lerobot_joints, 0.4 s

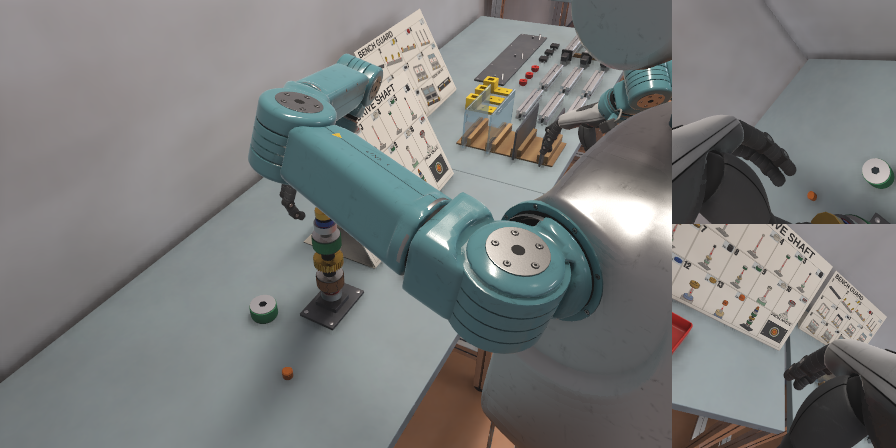R joints 51 86 -59 134 47 -60 59, 403 -337 215, 0 0 -100, 100 0 0, 96, tips 15 -12 123, 21 106 124, 4 106 125. L joints 106 15 -108 74 88 -112 154, 522 192 272, 0 1 -100, 17 -99 -1, 44, tips 14 -15 125, 24 -74 125, 7 -74 125. Torso joints 353. Base. Camera -194 554 844, 69 -39 -61, -54 -84 -6
{"right_j1.pos": 51.1, "right_j2.pos": 86.2, "right_j3.pos": -59.4, "right_j4.pos": 134.4, "right_j5.pos": 47.2, "right_j6.pos": -59.7, "right_j7.pos": 58.9, "right_grip.pos": 100, "right_thumb_x.pos": 15.0, "right_thumb_y.pos": -12.0, "right_thumb_z.pos": 123.1, "right_index_x.pos": 21.2, "right_index_y.pos": 105.6, "right_index_z.pos": 124.3, "right_middle_x.pos": 4.1, "right_middle_y.pos": 106.3, "right_middle_z.pos": 125.3, "left_j1.pos": 105.5, "left_j2.pos": 15.0, "left_j3.pos": -108.4, "left_j4.pos": 73.8, "left_j5.pos": 88.1, "left_j6.pos": -112.3, "left_j7.pos": 154.0, "left_grip.pos": 46, "left_thumb_x.pos": 13.5, "left_thumb_y.pos": -14.6, "left_thumb_z.pos": 124.6, "left_index_x.pos": 23.6, "left_index_y.pos": -74.2, "left_index_z.pos": 125.3, "left_middle_x.pos": 6.8, "left_middle_y.pos": -74.0, "left_middle_z.pos": 125.4, "t1.pos": 353.0, "forward.pos": 0.0, "left.pos": 0.0, "turn_left.pos": 0.0}

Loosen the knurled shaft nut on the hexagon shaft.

{"right_j1.pos": 51.0, "right_j2.pos": 86.3, "right_j3.pos": -59.5, "right_j4.pos": 134.3, "right_j5.pos": 47.2, "right_j6.pos": -59.4, "right_j7.pos": 58.8, "right_grip.pos": 100, "right_thumb_x.pos": 15.0, "right_thumb_y.pos": -12.0, "right_thumb_z.pos": 123.1, "right_index_x.pos": 21.2, "right_index_y.pos": 105.6, "right_index_z.pos": 124.3, "right_middle_x.pos": 4.0, "right_middle_y.pos": 106.3, "right_middle_z.pos": 125.3, "left_j1.pos": 109.2, "left_j2.pos": 14.4, "left_j3.pos": -111.4, "left_j4.pos": 76.2, "left_j5.pos": 89.4, "left_j6.pos": -109.3, "left_j7.pos": 149.5, "left_grip.pos": 45, "left_thumb_x.pos": 17.0, "left_thumb_y.pos": -17.4, "left_thumb_z.pos": 124.1, "left_index_x.pos": 23.6, "left_index_y.pos": -74.2, "left_index_z.pos": 125.2, "left_middle_x.pos": 6.8, "left_middle_y.pos": -74.1, "left_middle_z.pos": 125.3, "t1.pos": 352.9, "forward.pos": 0.0, "left.pos": -0.1, "turn_left.pos": 0.0}
